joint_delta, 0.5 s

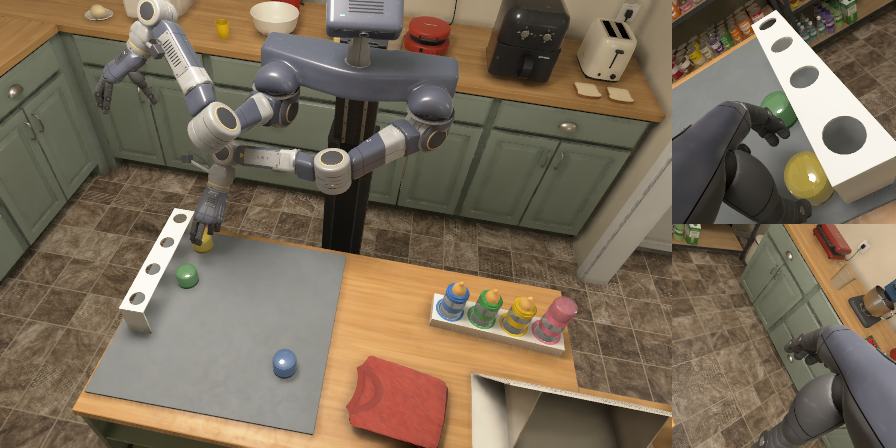R joints 17 112 50 95 -83 -109 -58, 256 -547 405, 0 0 -100, 58 -82 0, 96, tips 15 -12 123, 21 106 124, 4 106 125, -13 107 122, -28 104 102. L joints -51 84 -94 43 49 -78 106, 356 -364 85, 1 -20 -98, -100 0 -1, 68, tips 15 -5 124, 24 -88 126, 6 -88 125, -10 -40 66, -22 -39 60. Torso joints 612. Base. Camera 1198 104 1113, -68 -7 -73, -17 98 7

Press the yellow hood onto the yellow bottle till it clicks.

R500500501500500500500500 L482472498466485527505501t500500500i500500500m500500500r500500500l500500500 B500500500
